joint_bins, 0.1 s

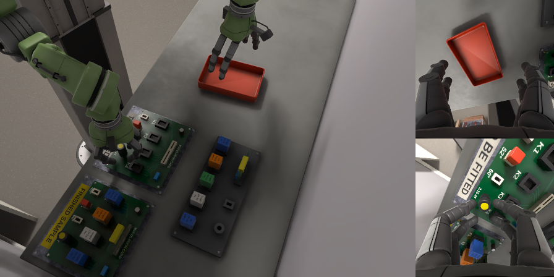R joints 1 -46 78 77 125 141 71, 379 -206 51, 0 -1 -100, 61 80 -1, 28, tips 19 -22 147, 18 22 146, -18 21 146, -18 -21 146. L joints -3 -40 95 61 113 156 -154, 422 180 127, 0 0 -100, 0 -100 0, 126, tips 18 74 147, 18 -74 147, -18 -74 147, -18 74 147. Torso joints 836. Base. Camera 760 -361 766, -30 40 -87, 75 66 4

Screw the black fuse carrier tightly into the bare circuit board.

129 127 128 129 130 127 122 57 128 128 128 128 128 128 128 128 128 128 128 128 128 128 128 128 128 128 128 255 128 128 128 128 128 128 128 128 128 128 128 128 128 128 128 128
